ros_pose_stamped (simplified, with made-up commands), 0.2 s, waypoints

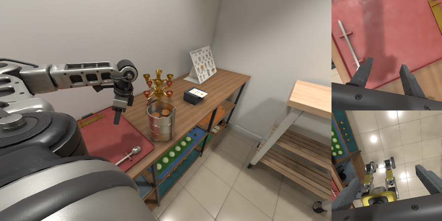R 370 -163 1253, 0 0 -100, 0 -100 0, 110. L 232 484 975, -30 22 -93, 58 81 0, 54. Base. Head 45 38. Camera 101 61 1314, 56 56 -62, 71 -71 0
right_pose: {position: {x: 0.3697, y: -0.1632, z: 1.2531}, orientation: {x: -1.000, y: 0.000, z: 0.000, w: 0.001}}
right_gripper: {position: 0.1100}
left_pose: {position: {x: 0.2316, y: 0.4838, z: 0.9745}, orientation: {x: -0.299, y: -0.935, z: -0.058, w: 0.180}}
left_gripper: {position: 0.0541}
base: {forward: 0.0000, left: 0.0000, turn_left: 0.000}
head: {pan: 0.784, tilt: 0.663}

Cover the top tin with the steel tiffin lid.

right_pose: {position: {x: 0.3696, y: -0.1631, z: 1.2534}, orientation: {x: -1.000, y: 0.000, z: 0.000, w: 0.000}}
left_pose: {position: {x: 0.1789, y: 0.5147, z: 0.9635}, orientation: {x: -0.238, y: -0.953, z: -0.046, w: 0.183}}
head: {pan: 0.783, tilt: 0.663}
